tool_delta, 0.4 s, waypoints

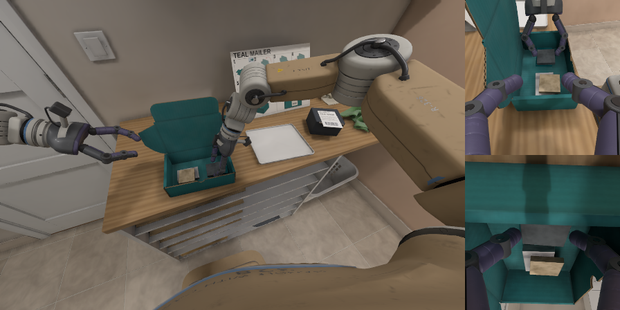R -62 443 334, -37 93 -9, 25 0 -97, 51, tips 0 -31 146, 0 37 147. L -264 296 288, 86 46 22, 25 0 -97, 41, tips 0 28 146, 0 -29 147. Base. Camera 481, 0 76 65, 100 0 0

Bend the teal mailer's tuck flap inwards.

R514504425500500502511t500492500i500502500 L575445496500495499474t500491498i500513497 B500500500
